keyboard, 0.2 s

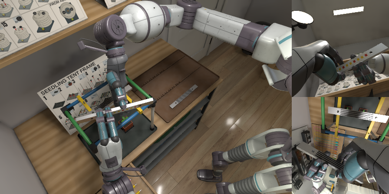R -81 523 323, 30 15 -94, -5 99 14, 20, tips 22 38 153, 34 78 154, 10 78 154. L -136 525 292, -28 -17 95, -5 99 16, 19, tips 21 -39 153, 33 -78 155, 9 -79 154. Base. Camera 1003, -1 82 57, 100 1 0

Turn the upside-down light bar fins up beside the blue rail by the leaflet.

R> x15 L> x13 thumb -6 35 14 index 2 -19 7 middle 1 -16 8
